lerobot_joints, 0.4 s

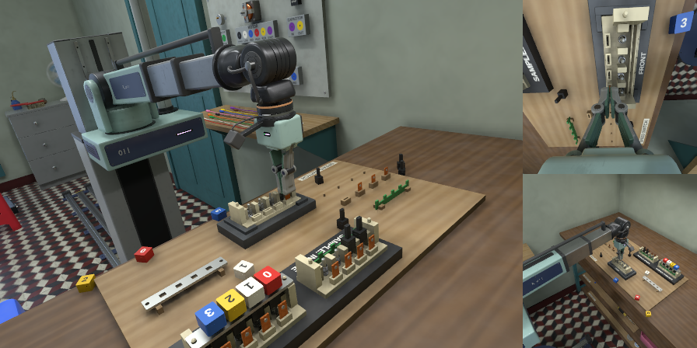R joints -5 94 116 116 0 -93 95, 739 54 77, 1 0 -100, -100 0 -1, 1. Torso joints 569. Base. Camera 1196 -319 352, -76 53 -38, 62 77 -15
{"j1.pos": -4.5, "j2.pos": 93.7, "j3.pos": 116.3, "j4.pos": 116.4, "j5.pos": -0.1, "j6.pos": -93.5, "j7.pos": 94.7, "grip.pos": 1, "t1.pos": 569.0, "forward.pos": 0.0, "left.pos": 0.0, "turn_left.pos": 0.0}

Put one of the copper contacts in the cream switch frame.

{"j1.pos": -4.5, "j2.pos": 94.3, "j3.pos": 116.1, "j4.pos": 116.1, "j5.pos": -0.1, "j6.pos": -94.0, "j7.pos": 94.7, "grip.pos": 17, "t1.pos": 568.5, "forward.pos": -0.1, "left.pos": 0.0, "turn_left.pos": 0.0}
